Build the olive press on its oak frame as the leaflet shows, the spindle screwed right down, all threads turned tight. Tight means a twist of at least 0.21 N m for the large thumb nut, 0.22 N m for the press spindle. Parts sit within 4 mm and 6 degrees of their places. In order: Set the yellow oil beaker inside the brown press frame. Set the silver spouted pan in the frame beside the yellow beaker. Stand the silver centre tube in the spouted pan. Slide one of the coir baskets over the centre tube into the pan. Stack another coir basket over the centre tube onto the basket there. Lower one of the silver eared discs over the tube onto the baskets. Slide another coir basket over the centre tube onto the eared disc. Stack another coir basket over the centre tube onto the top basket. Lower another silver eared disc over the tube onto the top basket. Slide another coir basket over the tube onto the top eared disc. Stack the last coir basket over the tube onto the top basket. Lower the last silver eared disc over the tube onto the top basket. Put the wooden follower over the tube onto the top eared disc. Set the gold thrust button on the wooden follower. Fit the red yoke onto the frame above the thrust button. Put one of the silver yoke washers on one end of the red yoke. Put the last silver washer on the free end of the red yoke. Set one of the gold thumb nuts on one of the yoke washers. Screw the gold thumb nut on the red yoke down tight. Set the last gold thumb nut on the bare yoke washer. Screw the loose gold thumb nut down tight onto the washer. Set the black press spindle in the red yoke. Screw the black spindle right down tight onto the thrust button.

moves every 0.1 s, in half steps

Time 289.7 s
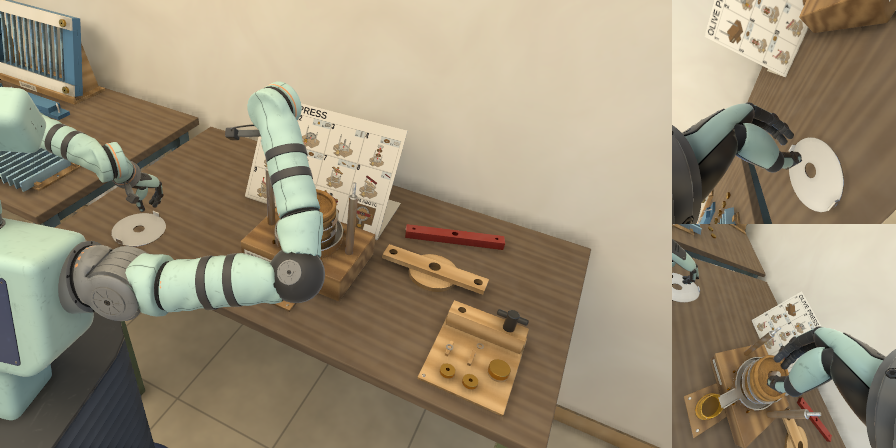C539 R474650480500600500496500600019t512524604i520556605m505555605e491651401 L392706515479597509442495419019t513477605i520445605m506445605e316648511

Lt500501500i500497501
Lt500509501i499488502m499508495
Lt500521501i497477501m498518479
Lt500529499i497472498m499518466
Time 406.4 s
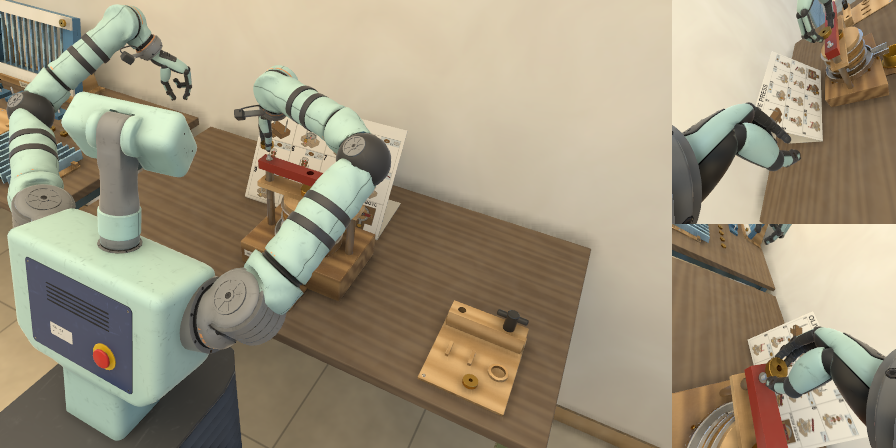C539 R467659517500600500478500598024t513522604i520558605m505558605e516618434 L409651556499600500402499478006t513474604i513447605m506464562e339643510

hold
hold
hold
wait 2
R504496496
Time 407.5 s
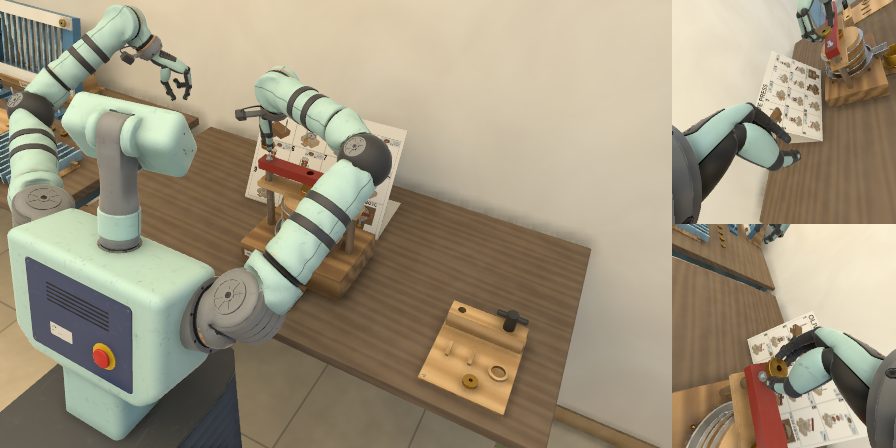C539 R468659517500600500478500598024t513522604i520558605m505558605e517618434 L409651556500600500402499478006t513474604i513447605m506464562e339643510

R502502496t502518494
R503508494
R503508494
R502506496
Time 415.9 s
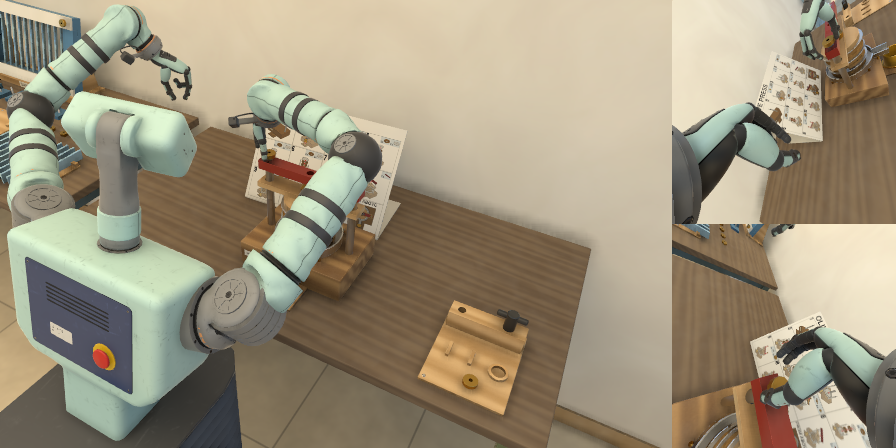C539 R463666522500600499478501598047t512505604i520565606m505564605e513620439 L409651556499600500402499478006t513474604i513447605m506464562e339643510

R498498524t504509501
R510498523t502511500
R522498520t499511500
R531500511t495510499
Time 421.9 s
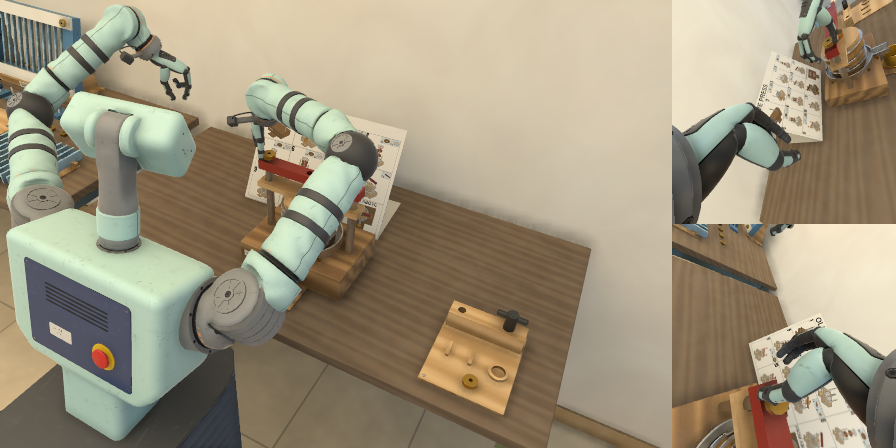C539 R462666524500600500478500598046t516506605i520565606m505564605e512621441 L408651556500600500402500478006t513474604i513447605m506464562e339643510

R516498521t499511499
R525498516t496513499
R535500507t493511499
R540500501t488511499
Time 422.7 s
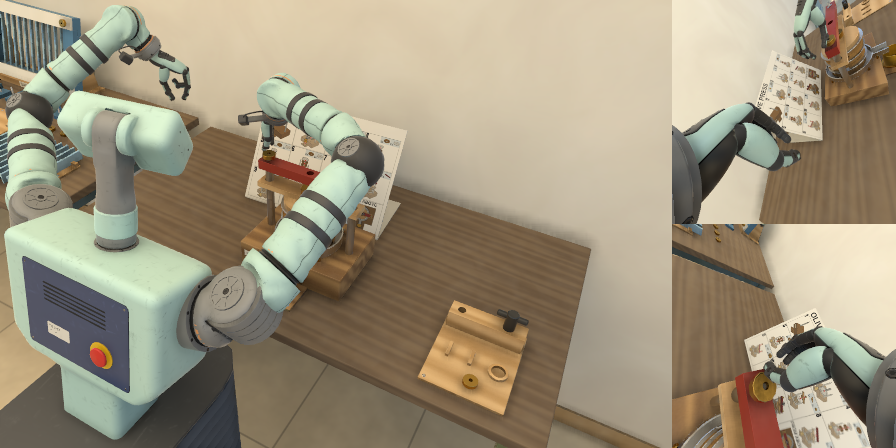C539 R468666524500600500479500598017t526535599i520565606m505564605e516622439 L408651557500600500402500478006t513474604i513447605m506464562e340643511

R506502469t475481504
R500500472t476473505
R508498469t473466504
R515498465t474460503
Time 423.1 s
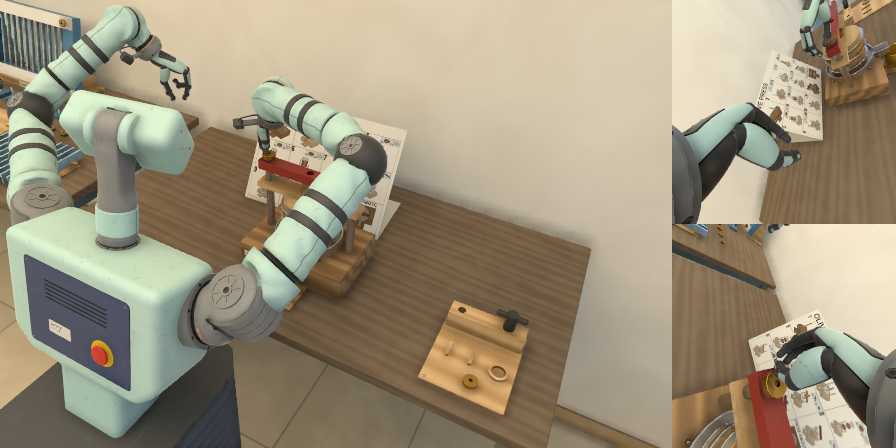C539 R466666521500600500479500598009t516543597i520565606m505564605e517621437 L408652558500600499403500478006t513474604i513447605m506464562e340643511

R517496466t475452502
R520494472500500500500t475444501
Rt477439500
Rt479438499
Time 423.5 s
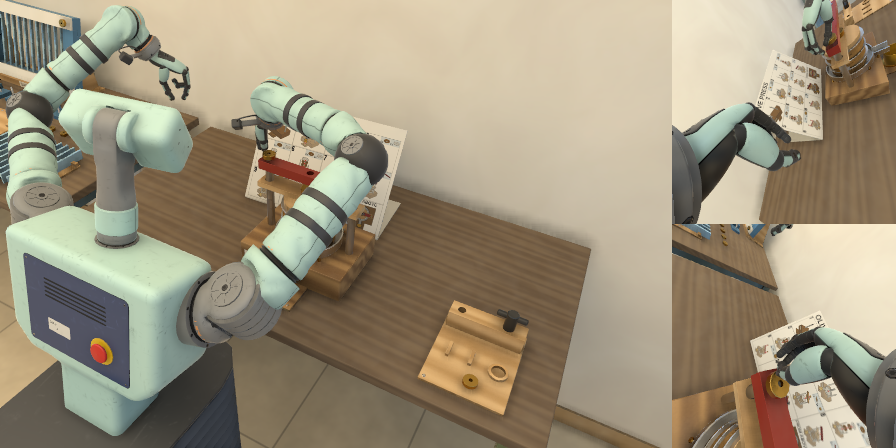C539 R465666520500600500478500597007t513545598i520565606m505564605e518620435 L408652558500600499403500478006t513474604i513447605m506464562e339642510

hold
Rt480437498
R524490476t481438498e496494498
R522480474t481438499e494492498
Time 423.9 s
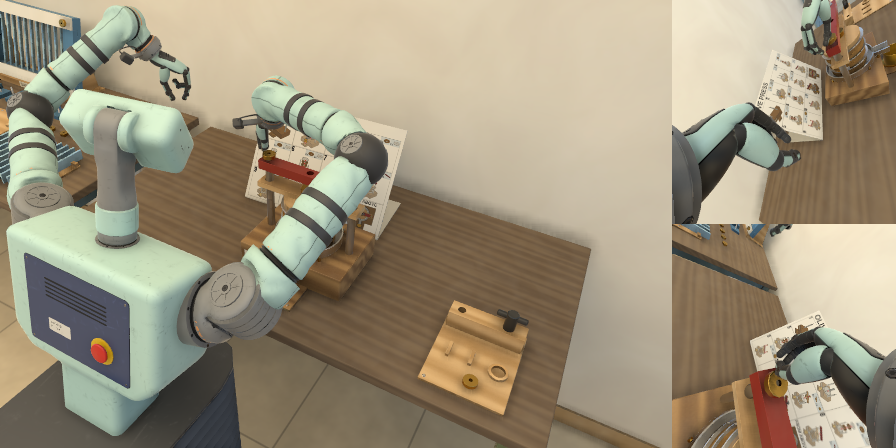C539 R465665520500600500478500597008t515544599i520565606m505564605e517620435 L408652558500600499402500478006t513474604i513447605m506464562e339642510

R522470474t482438499
R522466474t481440498
R511486485t497479496
R497498506t511513503
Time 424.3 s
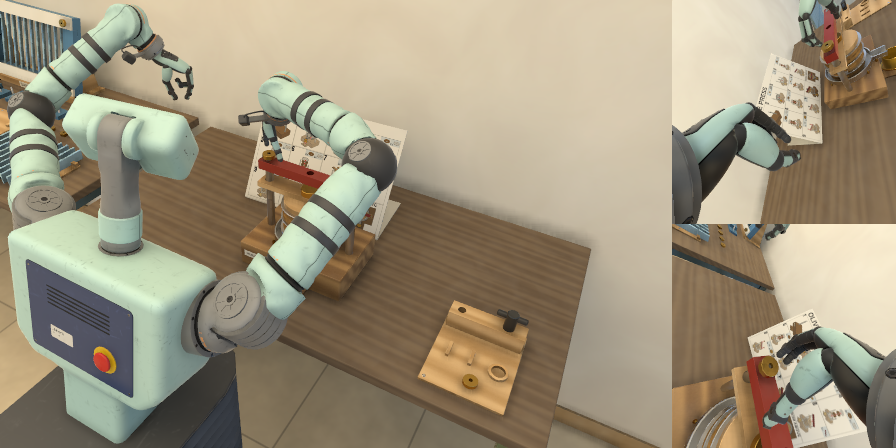C539 R470660515500600501479499598062t500490601i520565606m505564605e518618433 L410650554499600500402499478006t513474604i513447605m506464562e340643510

R491512513t513522505
R494520504t510520502
R500518494t505512500
R503512492
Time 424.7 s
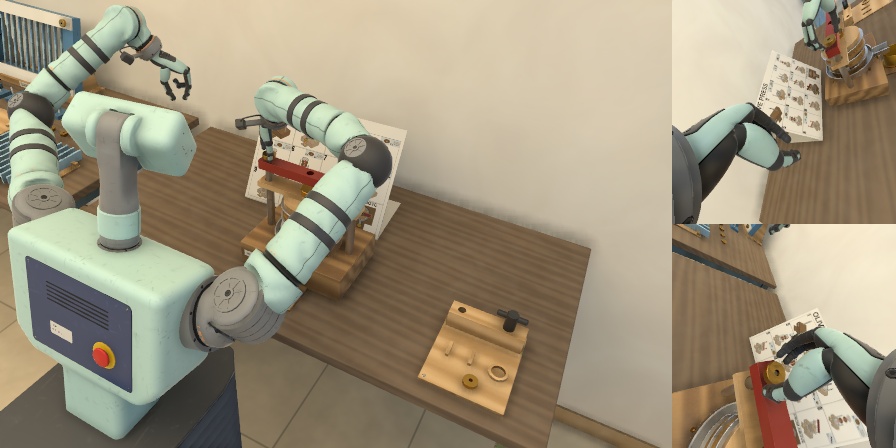C539 R468665517500600500478500598040t512512605i520565606m505564605e518619434 L408651557500600500402500478006t513474604i513447605m506464562e339643511

R503506492
R502502496
hold
Ri500498500m500499500
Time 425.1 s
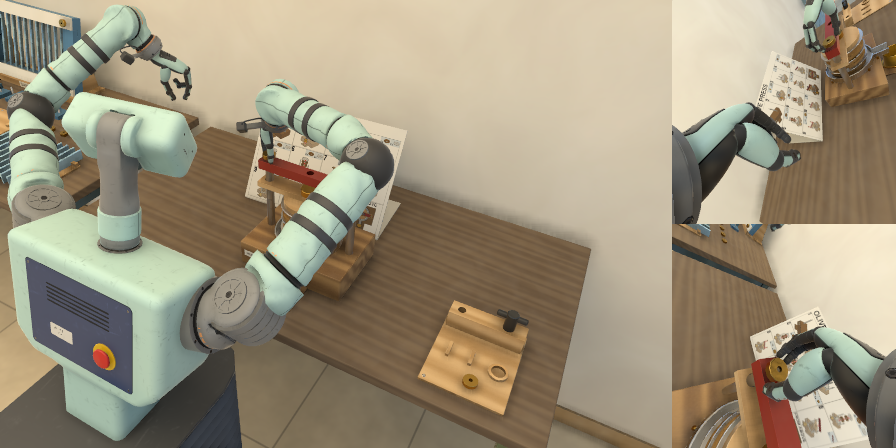C539 R468666517500600500478500598039t512514604i520565606m505564605e518620435 L409651556500600500402499478006t513474604i513447605m506464562e340643510

Rt500504500i500494500m500495500
hold
Rt500505500i500494500m500495500
Rt500504500i500494500m500495500
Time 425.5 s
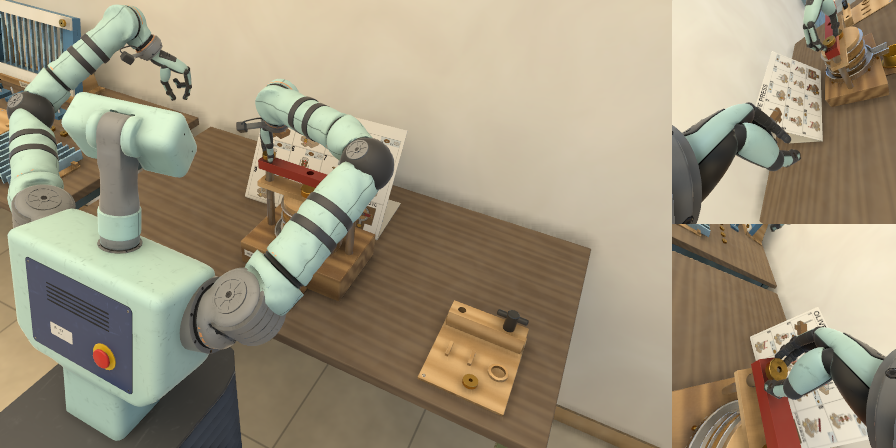C539 R468666517500600500478500598029t512518605i520559606m505560605e518620434 L409651556499600500402499478006t513474604i513447605m506464562e339643510

Rt500504500i500499500m500501500
Rt500504500m500501500
Ri499495499m500497499
Rt502516496i498488497m500491497
Rt503527490i498481494m499485495
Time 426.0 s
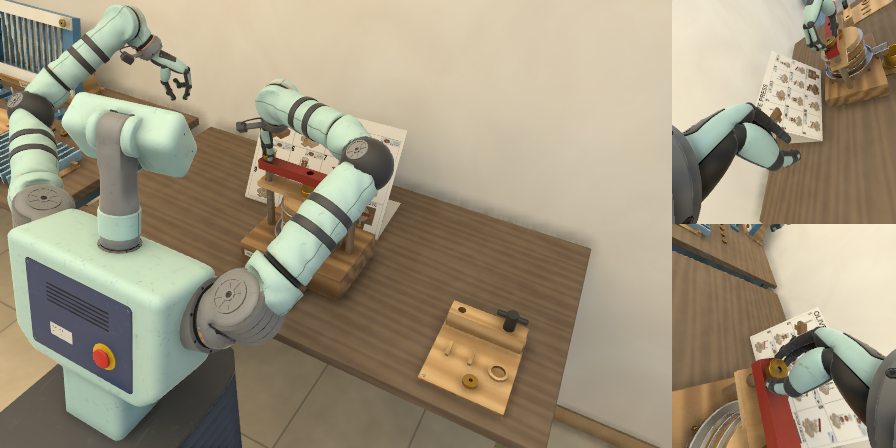C539 R468666517500600500478500598025t513521605i520558606m505559605e518620435 L409651556500600500402499478006t513474604i513447605m506464562e339643510

R502498498500502500500t504531487i497480493m499484494
R502496496500524500500t504532486i497480493m499483493
R502496496500554500500
R502498498500570500500
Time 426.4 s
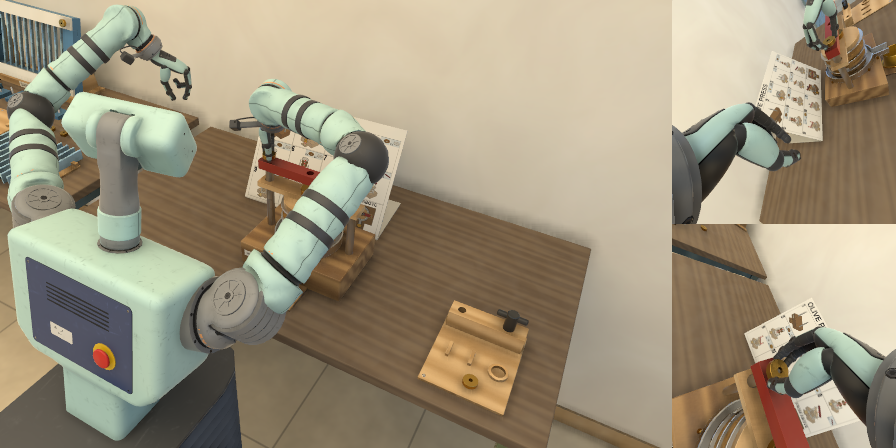C539 R468666517500600499497501600022t510522604i521555605m505558605e514616434 L409651556499600500402499478006t513474604i513447605m506464562e339643510

R502496498502572500500
R504496498502572500500e425456510
R506496496500570500500t512531487i495483494
R504496496500548498500t514531486
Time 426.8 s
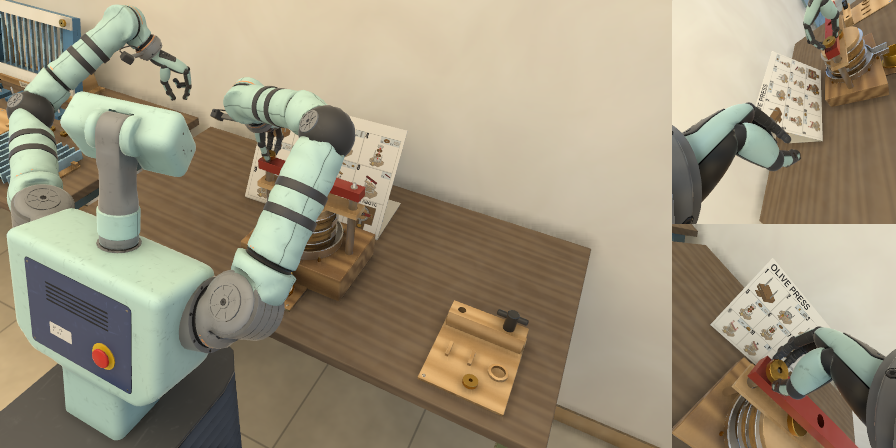C539 R468666517499600500549500587020t504523603i522555605m505556605e499606436 L409651556500600500402499478006t513474604i513447605m506464562e340643510

R502496496500520498500
Rt517531487i497482493m500485494
hold
Rt515527489i497484494m500487495
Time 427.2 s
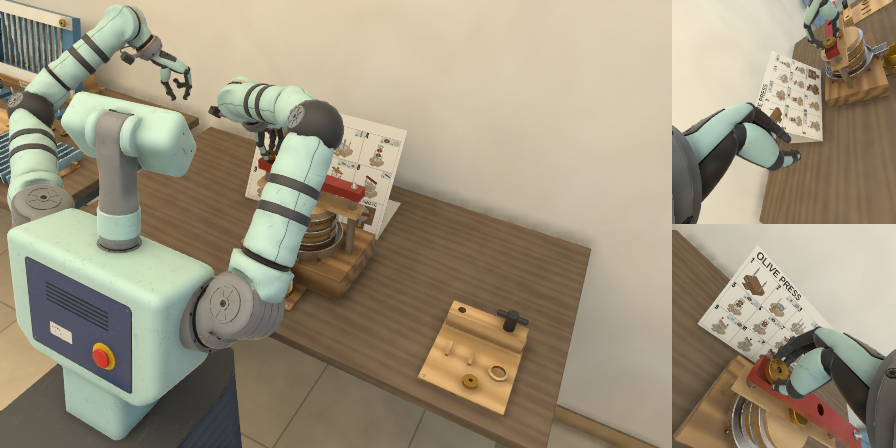C539 R468666517500600500556500583020t505523603i522554605m506556605e496605436 L409651556499600500402499478006t513474604i513447605m506464562e340643510

R500496496t506512497i497493498m499495498 L500496496
Rt499500500i499501500m499500500
Rt499499500i499501500m499501500
Rt500499500i499502500m499501500
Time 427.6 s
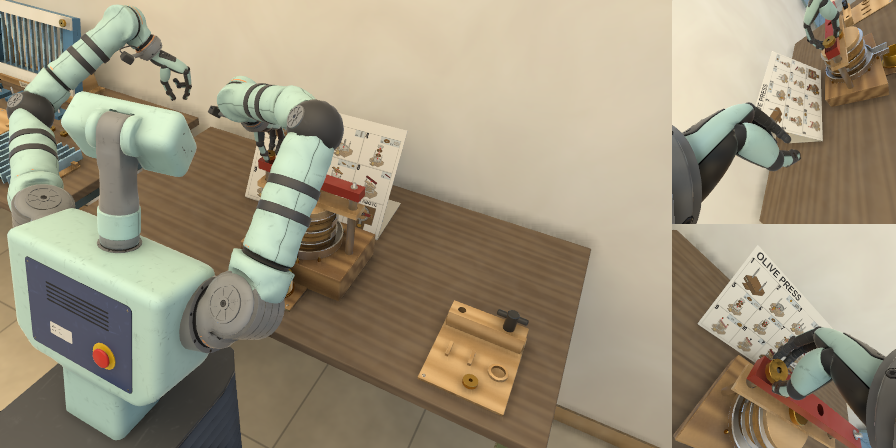C539 R468666517500600500556500583023t503521603i522556606m505558605e496605436 L409651556500600500402499478006t513474604i513447605m506464562e339643510

Rt501498500i499502500m500502500
Rt501495500i499505500m500504500
Rt505492500i499509499m500509499
Rt506494501m500507500
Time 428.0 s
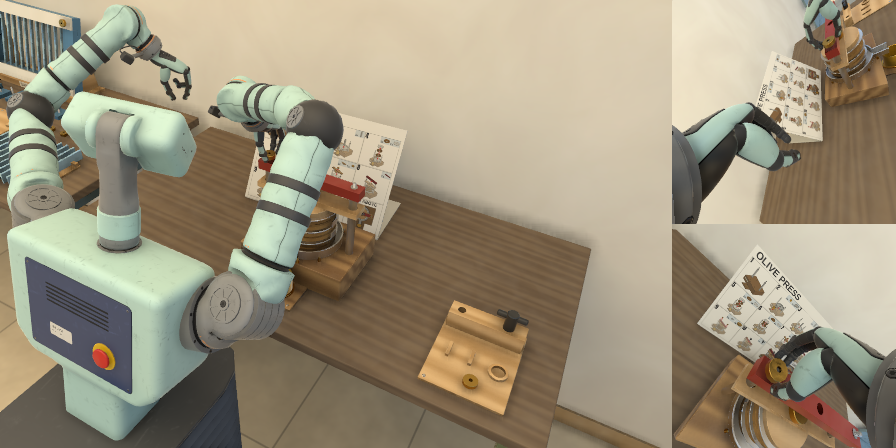C539 R468666517500600500556500583033t505517604i521562606m505562605e496605436 L409651556500600500402499478006t513474604i513447605m506464562e339643510

Rt506497501i499503500m500503500
R500498498500498500500t504499500m500499500
R500498496500464500500t503500500
R500498496500420502500
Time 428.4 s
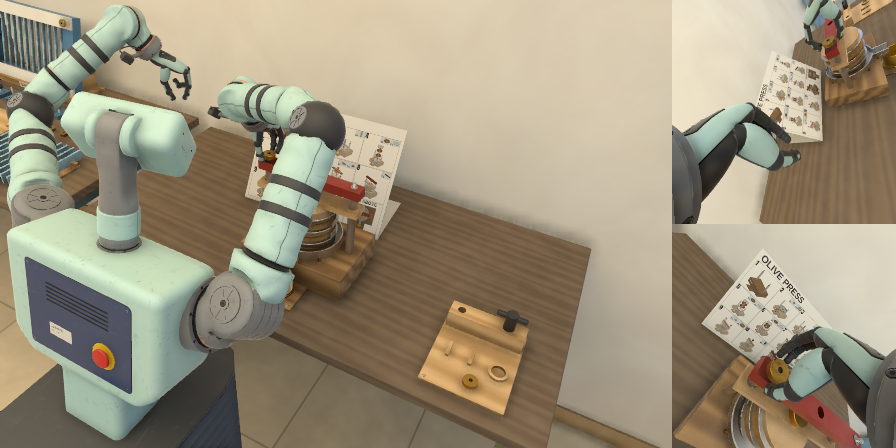C539 R467666517500600500547500588039t511514604i520565606m505565605e499606436 L408651556500600500402500478006t513474604i513447605m506464562e340643510

R504496496500398502500
R506496498502396502500
R504496498502428500500
R502496498502470500500
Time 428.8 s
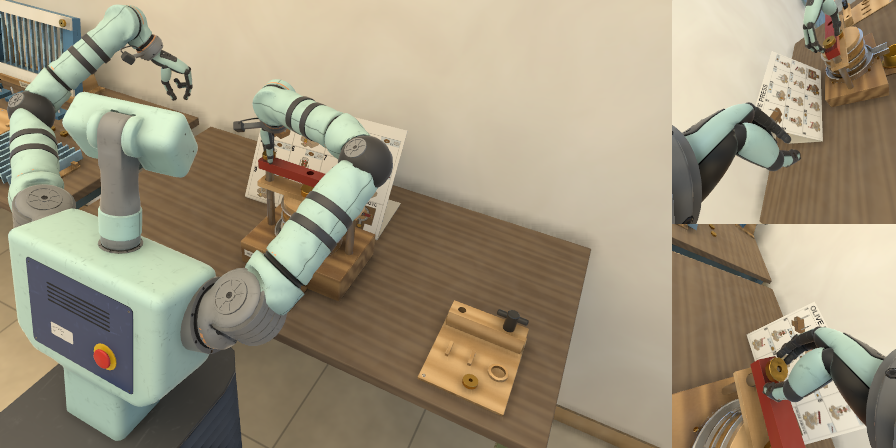C539 R468666517500600500481500598039t512514604i520565606m505565605e517620435 L409651556499600500402499478006t513474604i513447605m506464562e339643510

hold
Rt501501501i500498500
Rt501505501i500494500m500496501
Rt500505500
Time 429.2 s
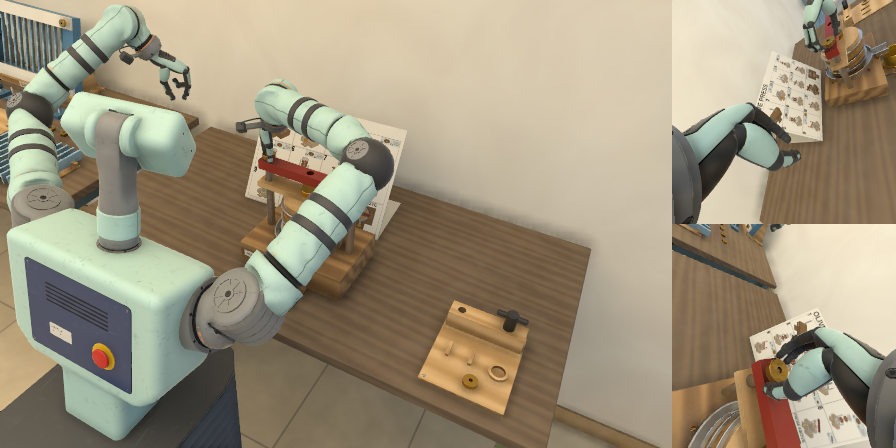C539 R468666517500600500478500598036t513515605i520563606m505564605e518620435 L408651556500600500402500478006t513474604i513447605m506464562e339643510

Rt500506500i500494500m500495501
Rt500506500i500494500m500494500
Ri500499500m500494500
Rt500499499m500494499
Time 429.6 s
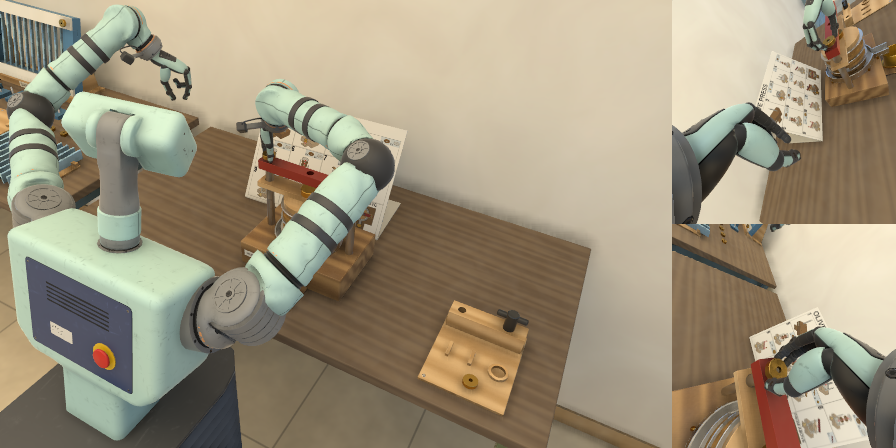C539 R468666517500600500478500598026t512519605i520558606m505558606e518620435 L409651556500600500402499478006t513474604i513447605m506464562e339643510

Rt501511497i499493498m500495498
Rt502522493i499487496m500491495
Rt502526492i498485496m500489495
R502496496500502500500i498487496
R500496496500524500500e480478500
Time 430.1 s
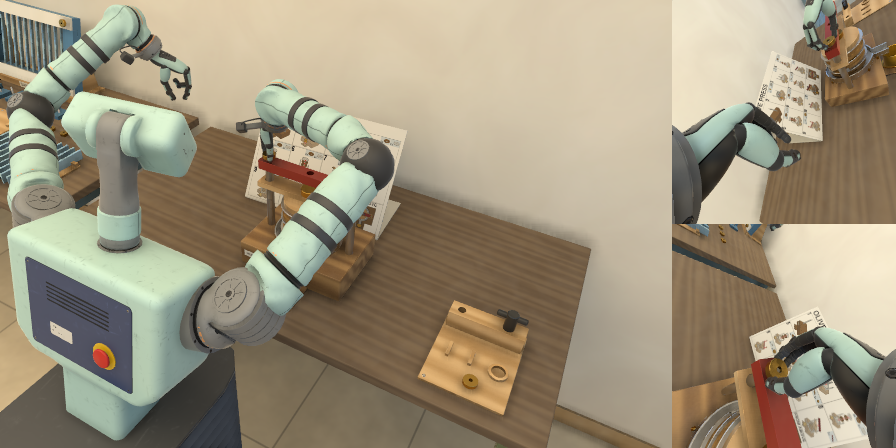C539 R468666517500600500481500598023t513521604i520556605m505557605e518620435 L409651556499600500402499478006t513474604i513447605m506464562e339643510

R500496496500554500500i498487496
R502496496500568500500t504525491i498486496m499488495
R502496498500572500500t507528489i498485495m499485494
R504496498500572500500t510531488i497485495m499482493
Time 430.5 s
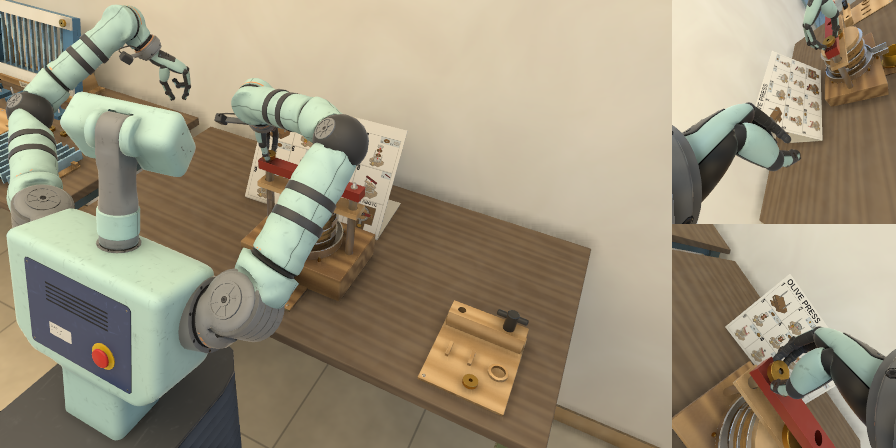C539 R467666517500600500531500595021t505522604i522554605m506559605e507610435 L408651556500600500402500478006t513474604i513447605m506464562e339643510

R506496496500570500500t513532486i497486495m499481492
R506496496502548500500i496486495
R506496496502522498500t516531486
hold
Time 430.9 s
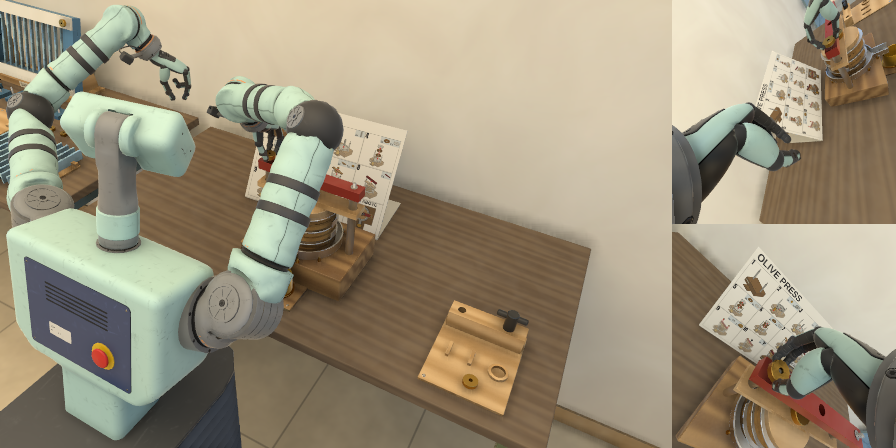C539 R467666517500600501556499583020t504523603i523554605m506559605e497605436 L408651556500600500402500478006t513474604i513447605m506464562e340643511

Rt517531486i495485494
R504498496500500500500
Rt519531486i495484494
hold
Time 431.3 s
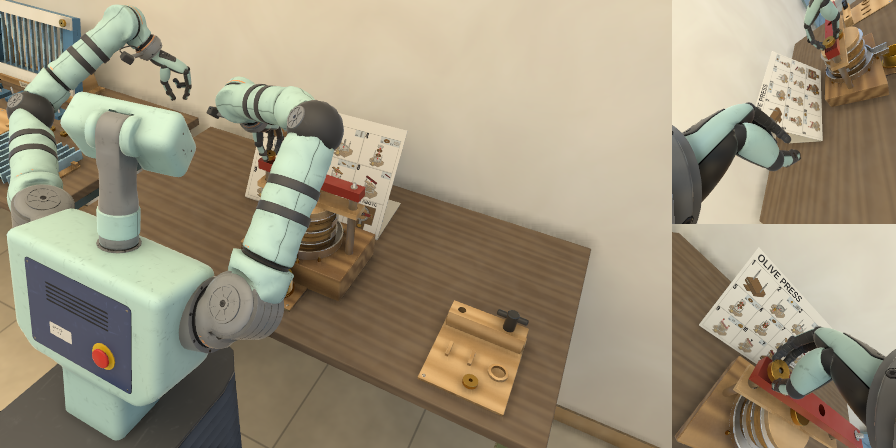C539 R467666517500600501555499583020t506523604i523553605m506559605e497605436 L409651556500600500402499478006t513474604i513447605m506464562e340643511

Rt520532485m499480491
R502498496500500500500
hold
Rt518532484i494483493
hold
Rt519533484
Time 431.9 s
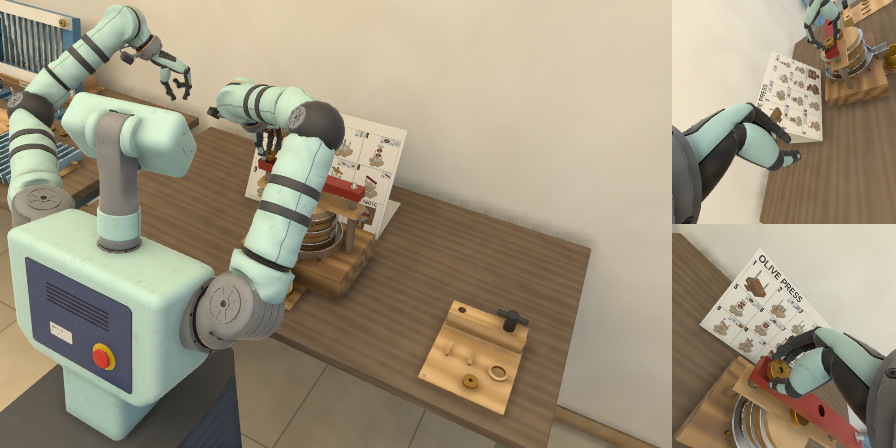C539 R467666517500600501554499584022t510522604i524554605m507559605e497605436 L409651556500600500402499478006t513474604i513447605m506464562e340643510

Rt511519494i496490497m498488496
Rt500502500i500499500m500499500
Rt499500500i500501500m500501500
Rt500499500i500502500m501501500
Rt501499500i500503500m500501500
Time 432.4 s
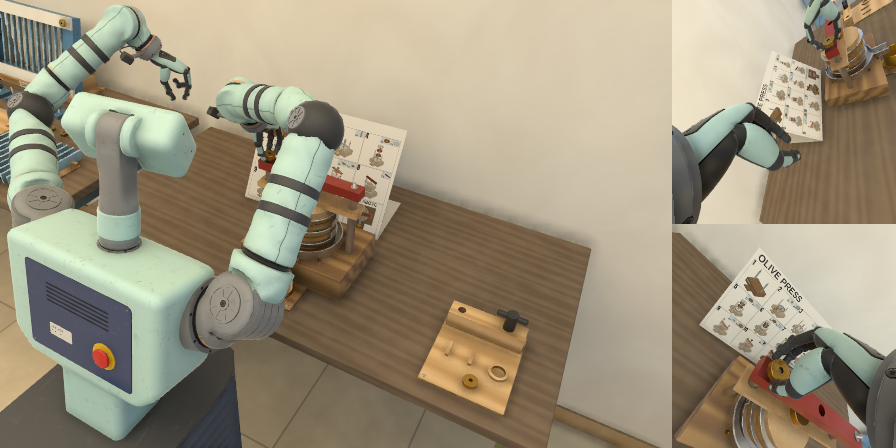C539 R467666517500600501555499584026t508520604i524556605m507561606e497605436 L409651556500600500402499478006t513474604i513447605m506464562e340643510

Rt501498500i500502500m500502500
Rt502492500i500508500m500507500
R500496498t504492500i498509499m499506499
Rt503495500i497506500m499503499
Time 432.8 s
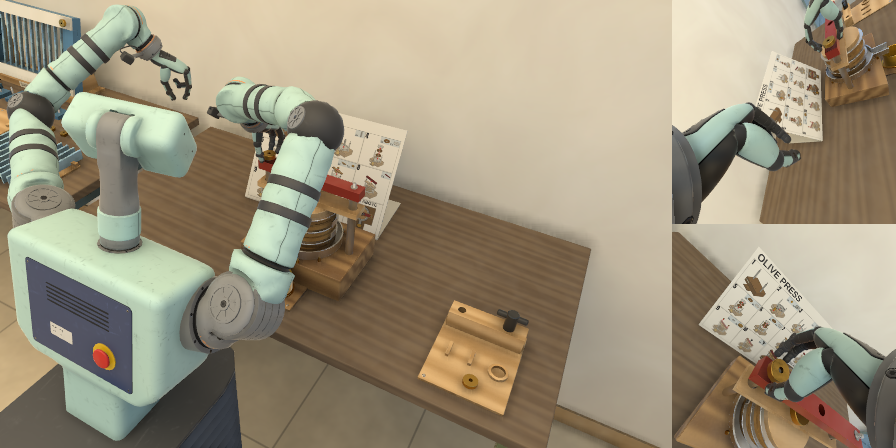C539 R467666517500600501555499583040t511513604i523564605m506567605e496605436 L409651556500600500402499478006t513474604i513447605m506464562e340643510

Rt502499500i496502500m499498499
R504484496500502500500t501501500
R507458493498502500500t501501500m500498500
R521442482t501497500i500504500m500503500
